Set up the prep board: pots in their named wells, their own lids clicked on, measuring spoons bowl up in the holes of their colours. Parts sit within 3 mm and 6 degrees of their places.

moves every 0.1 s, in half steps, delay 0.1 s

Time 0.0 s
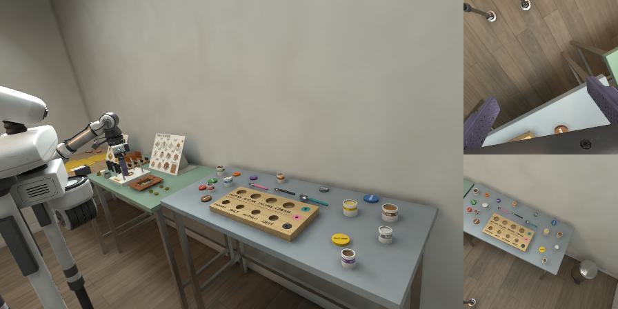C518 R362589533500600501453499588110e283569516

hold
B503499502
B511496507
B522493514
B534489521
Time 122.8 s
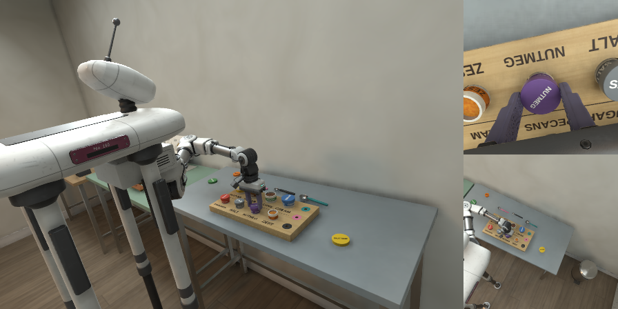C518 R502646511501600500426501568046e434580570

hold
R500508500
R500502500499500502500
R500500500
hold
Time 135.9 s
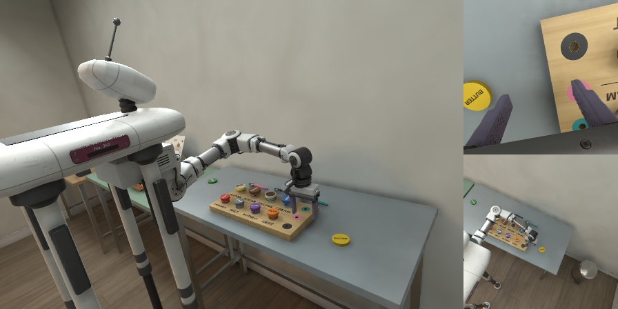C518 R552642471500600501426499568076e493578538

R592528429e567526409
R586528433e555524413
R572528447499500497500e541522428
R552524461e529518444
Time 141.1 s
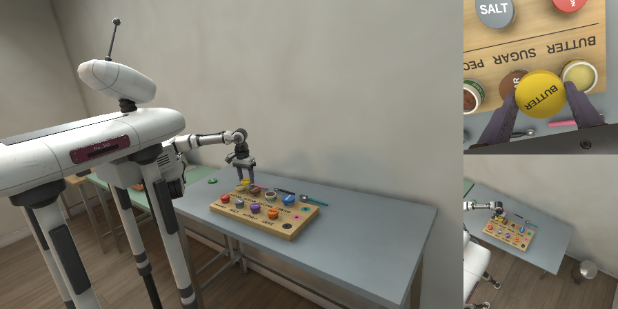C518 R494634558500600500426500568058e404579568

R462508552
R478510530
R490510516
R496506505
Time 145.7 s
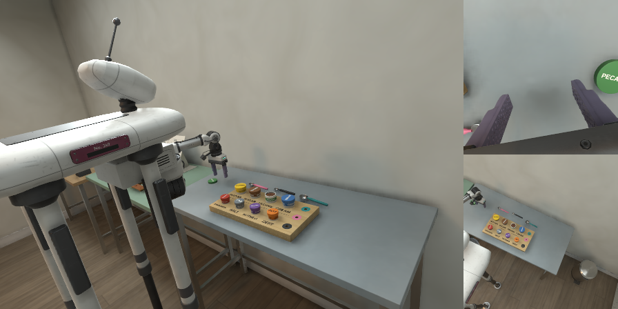C518 R457644611500600500426500568076e382588561

R445522587
R451522578
R461522560
R474520544
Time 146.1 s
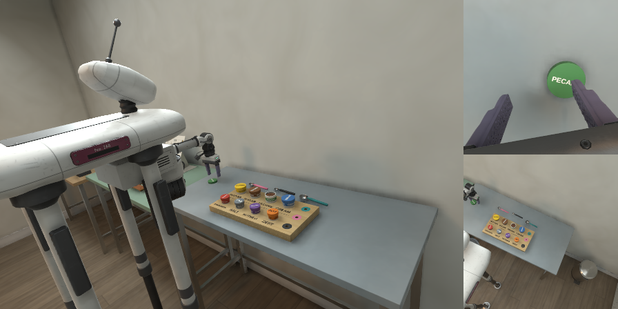C518 R447647626500600499426501568076e383590562

R487516525503500499500
R493512512
R496506505
R499502502
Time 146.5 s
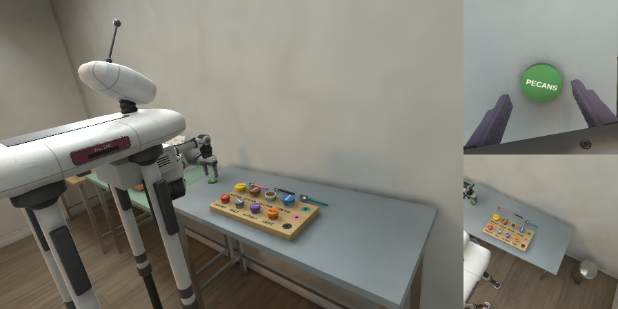C518 R443651632500600500426500568076e384592563

hold
hold
hold
R500514500e500502500
R500530500e501506503
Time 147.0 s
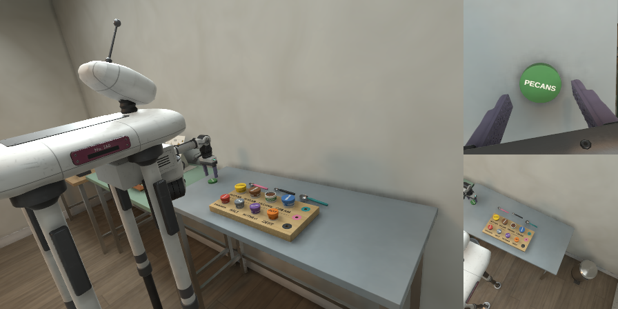C518 R443652632500600501426500568076e384592563

R500538500
R500534500
R500524500
R500516500500500500472
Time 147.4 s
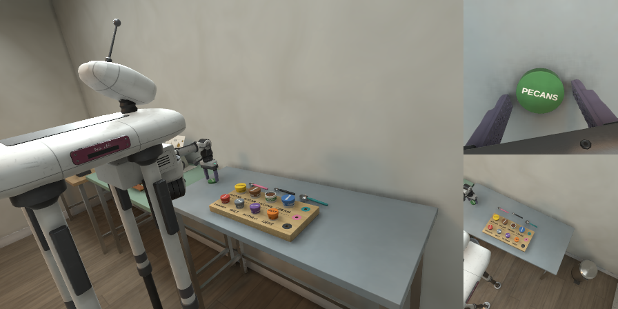C518 R443658632500600500426500568076e385594563

R500508500
R500504500
R500502500
hold
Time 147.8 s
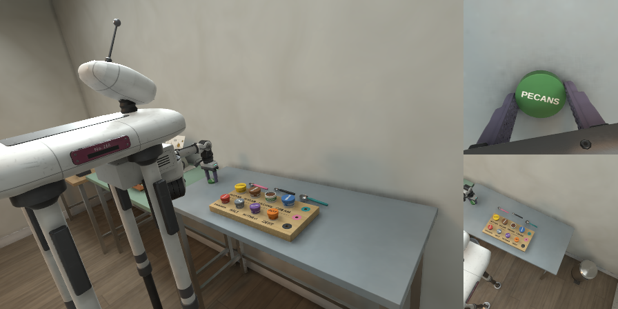C518 R443660632500600500426500568059e385596563

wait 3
R501480498
R505456493
R516428478
R530418458e496454499
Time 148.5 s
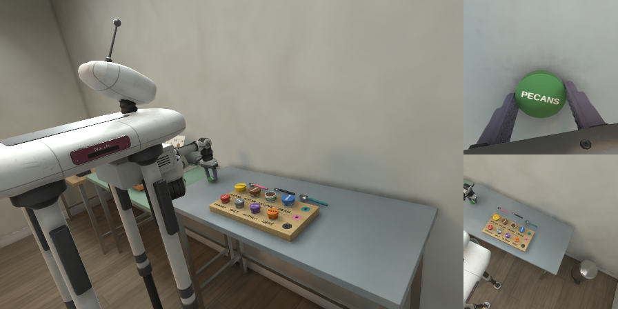C518 R444652630500600501426500568058e384592562

R546428438e495454496
R558446423
R565468413497500501500
R569480410
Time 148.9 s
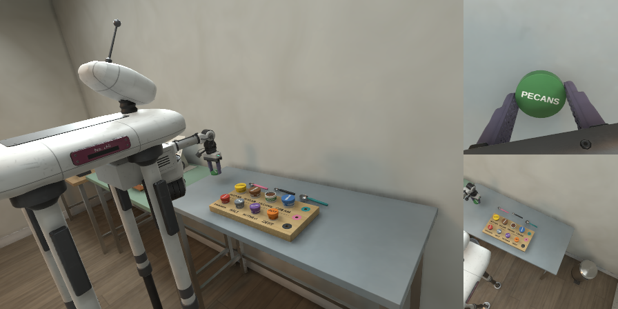C518 R454641618500600501426500568058e383586562

R569488408e511486504
R569492408
R570492406
R572494407e529496513
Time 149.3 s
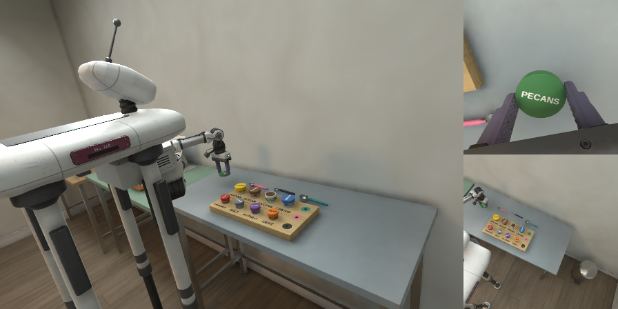C518 R468638600500600501426499567058e385584562

R569492408e540488514
R569492408e543490516
R569492408e551490516
R569492408e558490517
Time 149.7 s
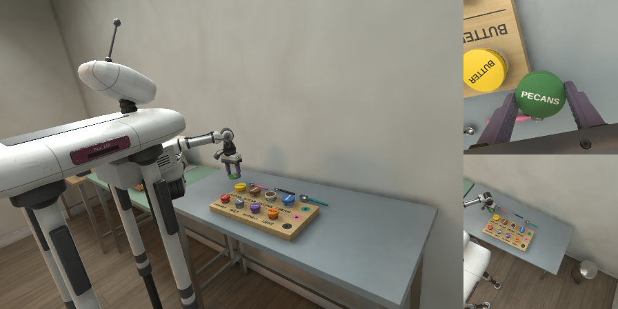C518 R482637582500600501426500567058e392582565

R569494408e567488516
R569494408e569490514
R569492408499500502500e578490513
R569492408e583488511
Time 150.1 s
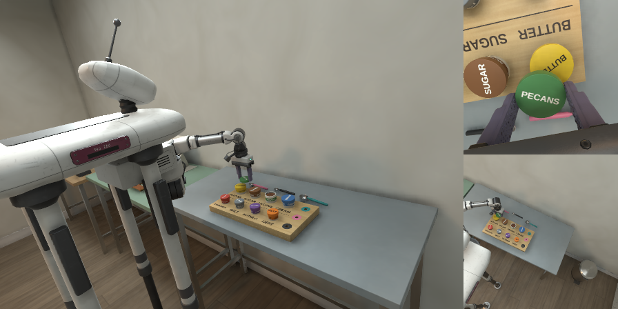C518 R497635564500600501426500567058e405580569

R569492408e589488507
R569494410e589488502
R567496414e588492498
R563498419e587492493
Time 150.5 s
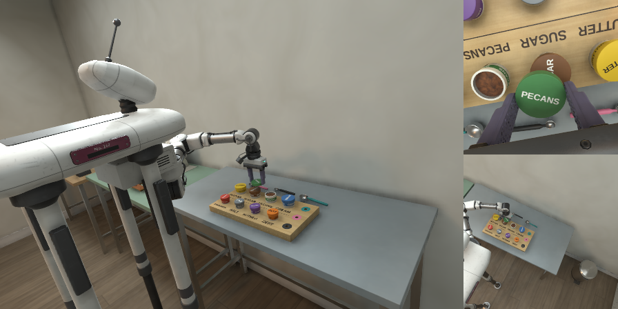C518 R511634546500600501426499567058e422577570

R552502434
R537506452
R521510471
R512508485
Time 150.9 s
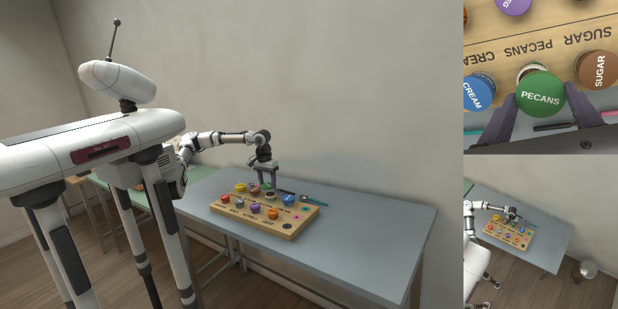C518 R521634533500600500426500567058e437576569

hold
R503502499
hold
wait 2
R500516500
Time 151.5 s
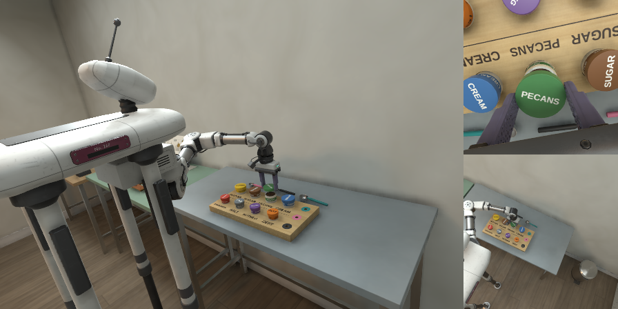C518 R522635532500600500426500567058e440577569

R500532500
R500538500
R498532499
R500526500e502508501
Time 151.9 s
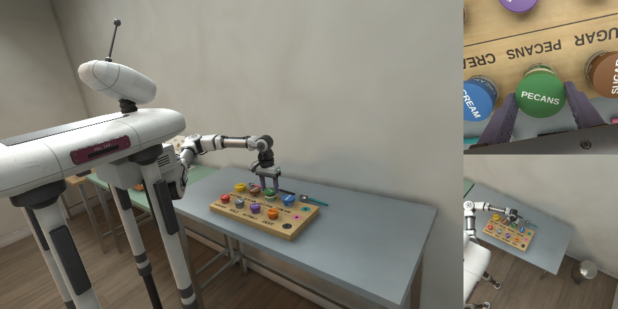C518 R522641532500600500426500567058e440580569

R500522500e500502500
R500520500
R500516500
R500516500
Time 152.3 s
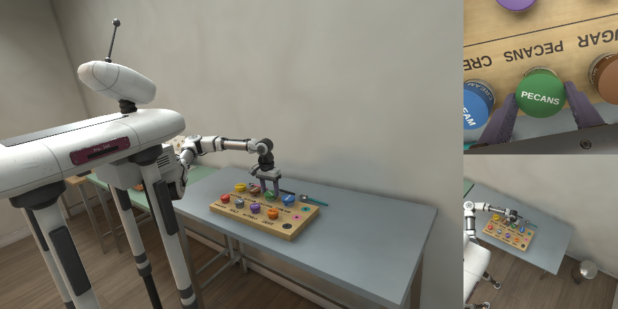C518 R522644532501600501426500568058e440581569

hold
R500508500
R500500500
hold
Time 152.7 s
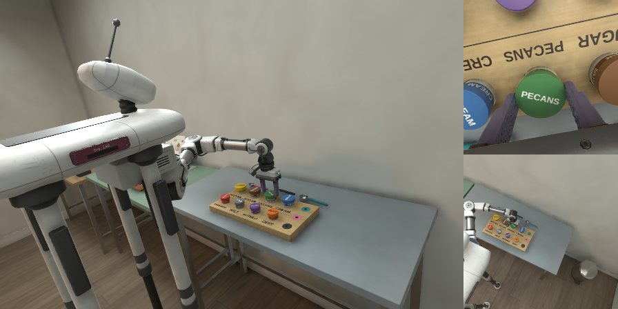C518 R522644532501600500426500568058e440581569

hold
R500500500500500500517
hold
hold
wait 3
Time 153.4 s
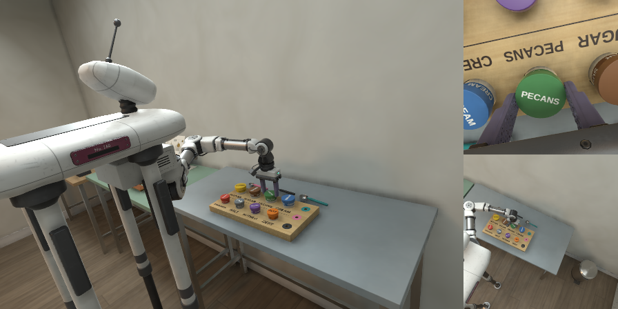C518 R522644532500600500426500568058e440581569

hold
hold
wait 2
R504482499498496499500
R512464496494490500463
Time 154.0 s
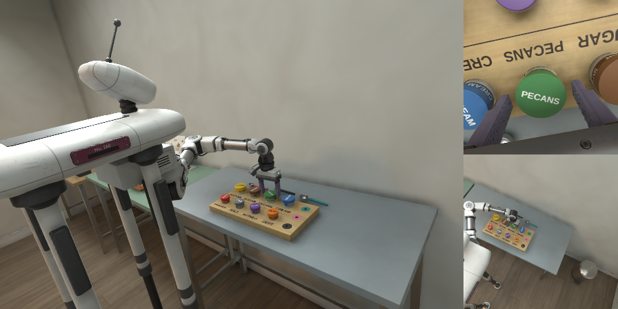C518 R522644532500600500426500567075e440581569

R525460494487478500500
R535470491483470500500
R539480491481466500500
R542486490481464500500
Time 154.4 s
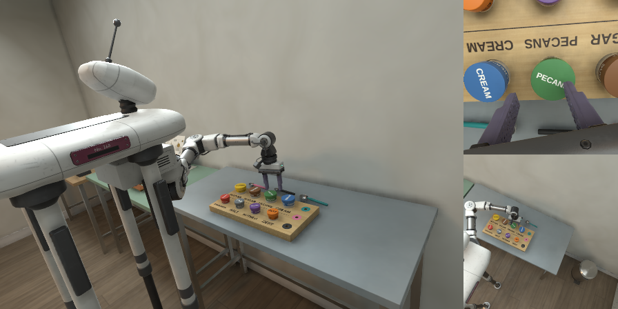C518 R529637531502599490415507552042e443581569

R542492490481464500500e523508495
R542496490481464500500
R542498490481464500500
R541500491481464500500
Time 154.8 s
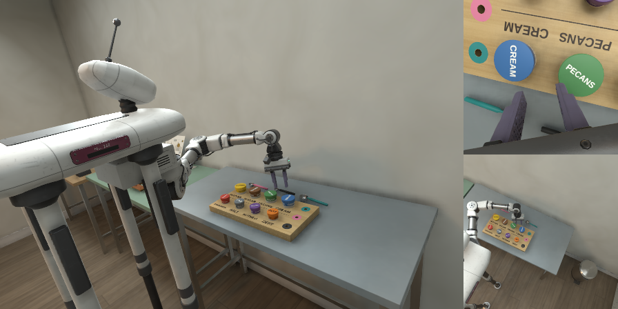C518 R537635529506597478405512527038e447584568

R543502492481464500500
R543502492481466500500
R544502490481464500500
R544504490479464499500e514516497
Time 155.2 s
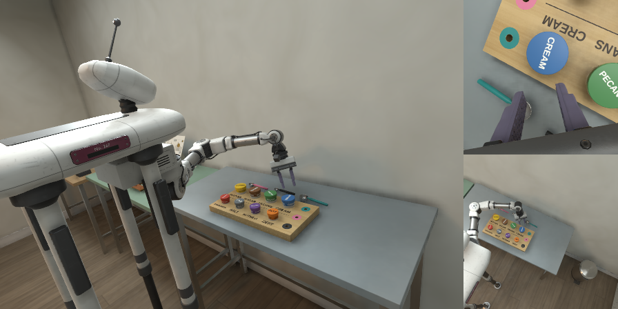C518 R545636528512594468401514505038e450587568

R546506491479464499500
R545506493481464500500
R543506492481464500500
R543506494482464498500
